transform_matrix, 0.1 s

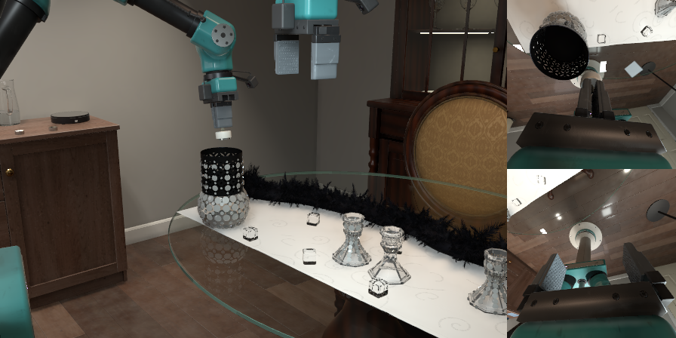R 567 -202 436, 0 0 -100, 0 -100 0, 94. L 627 260 276, 1 -19 -98, 2 -98 19, 6. Camera 146 -883 495, 43 87 -26, 90 -44 -1
right matrix: 1.000 0.000 0.001 0.567 0.000 -1.000 0.001 -0.202 0.001 -0.001 -1.000 0.436; gripper: 0.094
left matrix: 1.000 0.022 0.008 0.627 0.023 -0.982 -0.187 0.260 0.004 0.188 -0.982 0.276; gripper: 0.006

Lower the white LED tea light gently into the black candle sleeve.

right matrix: 1.000 0.000 0.000 0.567 0.000 -1.000 0.000 -0.202 0.000 0.000 -1.000 0.436
left matrix: 0.999 0.048 0.009 0.638 0.049 -0.980 -0.195 0.291 0.000 0.195 -0.981 0.257
